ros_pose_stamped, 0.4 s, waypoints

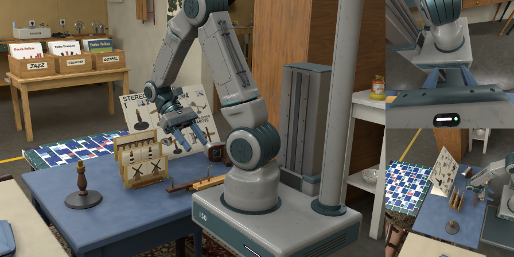R 88 -220 222, -13 77 -62, 99 10 -8, 54. Base. Camera 761 742 644, -54 -78 -30, -82 57 0
pose: {position: {x: 0.0885, y: -0.2197, z: 0.2218}, orientation: {x: -0.615, y: -0.657, z: -0.265, w: 0.346}}
gripper: {position: 0.0545}
base: {forward: 0.0000, left: 0.0000, turn_left: 0.000}

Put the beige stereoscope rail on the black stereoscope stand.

pose: {position: {x: 0.0151, y: -0.2406, z: 0.1833}, orientation: {x: -0.435, y: -0.796, z: -0.168, w: 0.385}}
base: {forward: 0.0001, left: 0.0000, turn_left: 0.000}
